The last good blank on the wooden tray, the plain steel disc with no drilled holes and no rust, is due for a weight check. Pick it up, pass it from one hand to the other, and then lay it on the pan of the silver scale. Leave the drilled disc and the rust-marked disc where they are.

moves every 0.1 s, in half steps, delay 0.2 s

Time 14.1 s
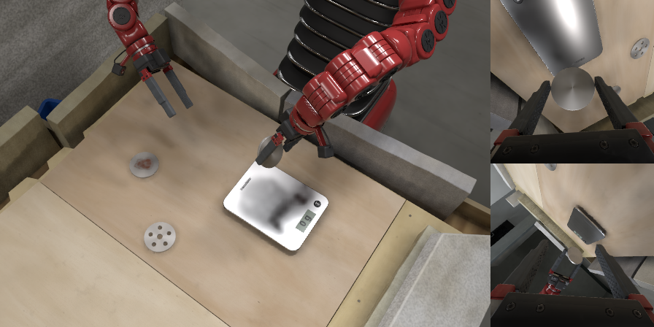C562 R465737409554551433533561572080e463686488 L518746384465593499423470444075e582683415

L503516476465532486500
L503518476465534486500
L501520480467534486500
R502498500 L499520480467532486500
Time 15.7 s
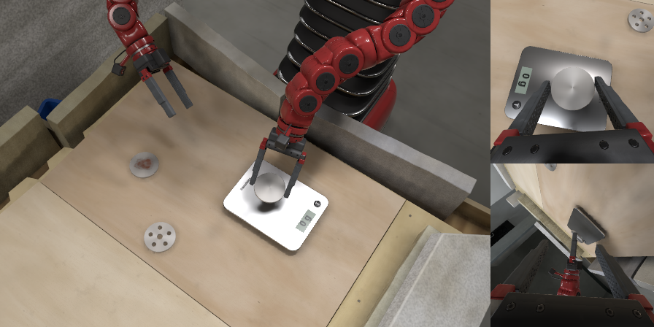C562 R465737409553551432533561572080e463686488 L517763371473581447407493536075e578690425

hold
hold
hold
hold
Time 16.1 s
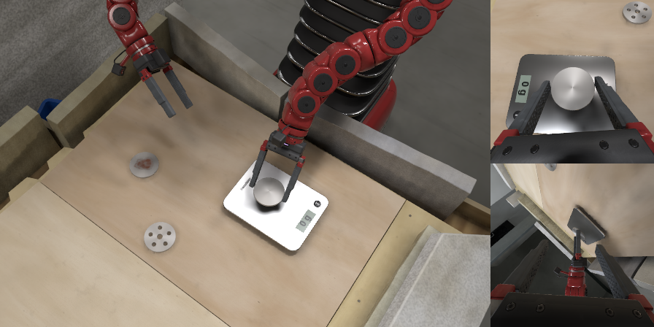C562 R465737409554551432533561572080e463686488 L516766370471576442411500545075e579693427

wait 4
L504512498
L506528496
L506536496
L506530500
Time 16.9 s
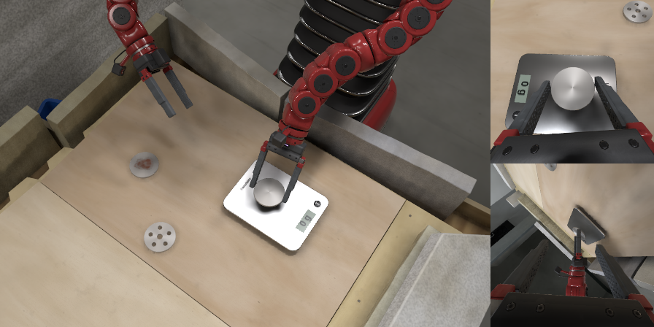C562 R465737409553551432533561572080e463686488 L516768370470576442411499545075e579694427

L504522502
R504496502 L504514502
hold
hold
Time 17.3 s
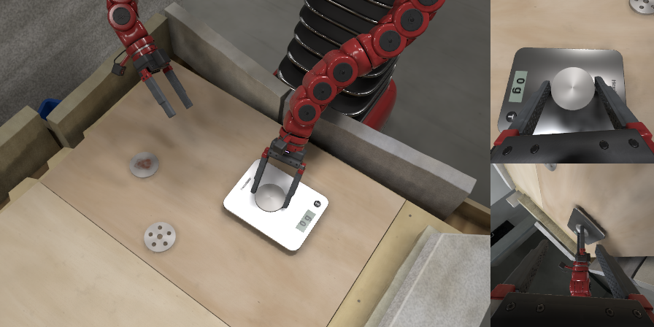C562 R465737409553551432533561572080e463686488 L517773369471576442411500545075e577697429

hold
R500498500
hold
hold
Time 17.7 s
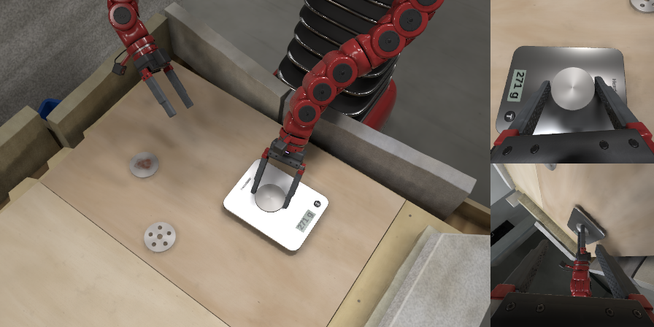C562 R465737409554551432533561572080e463687488 L517774370470576442411499545075e577697429

L500498502500500500510
hold
hold
hold
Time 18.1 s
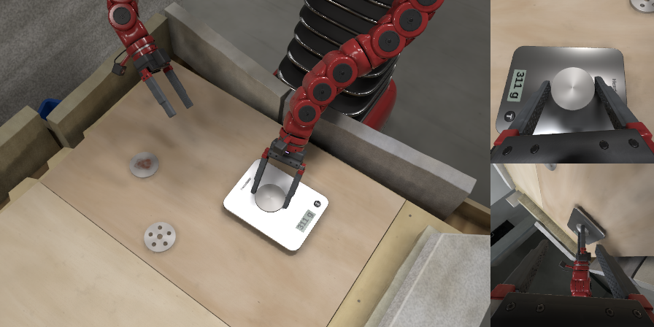C562 R465737409554551432533561572080e463687488 L517774370470576442411499545076e577697429

L502492502
L504480504
L509460514
L515438529
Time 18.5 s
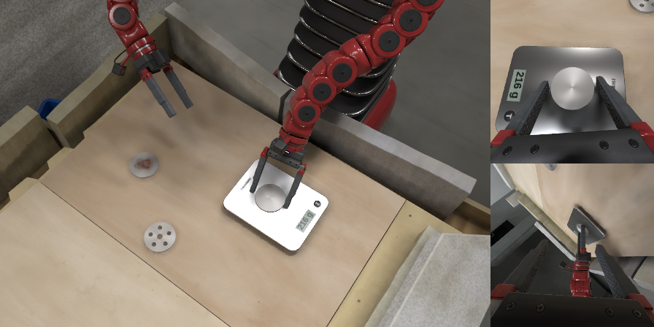C562 R465737409554551432533561572080e463687488 L517773370470576442411499545080e577697429

L524424541
L525418551
L527428555500500498500
L524444549
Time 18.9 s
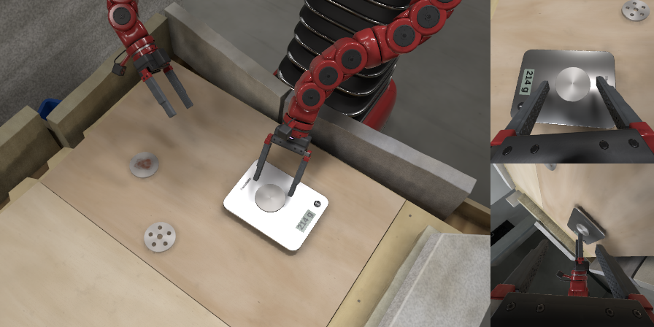C562 R465737409554551432533561572080e463686488 L520763375470576442411499545080e583693428

L518462535
hold
L506492508
hold
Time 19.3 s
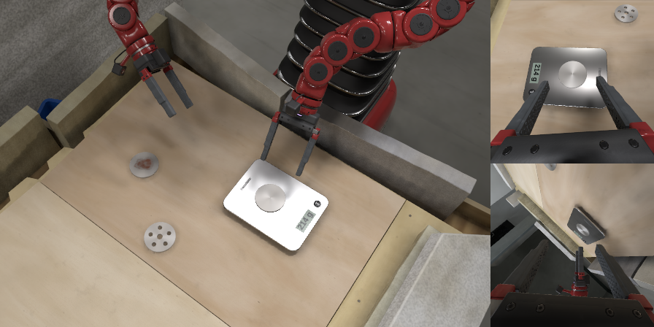C562 R465737409554551432533561572080e463686488 L523754382471576441411500545080e590687428

hold
hold
hold
hold
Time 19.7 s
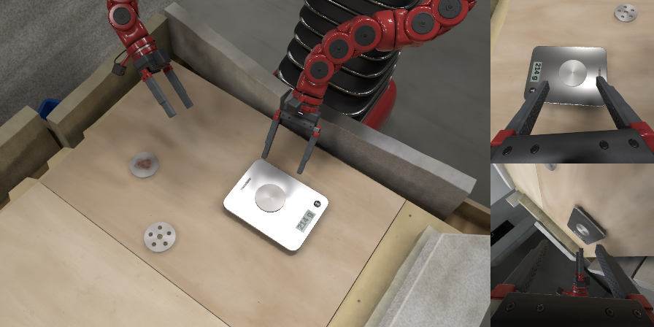C562 R465737409554551432533561572080e463687488 L524754383471576442411500545080e591686428

hold
hold
hold
hold
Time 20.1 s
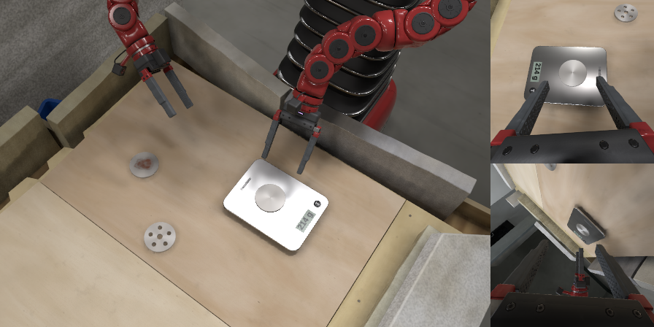C562 R465737409554551432533561572080e463687488 L524754383471576442411500545080e591686428

done
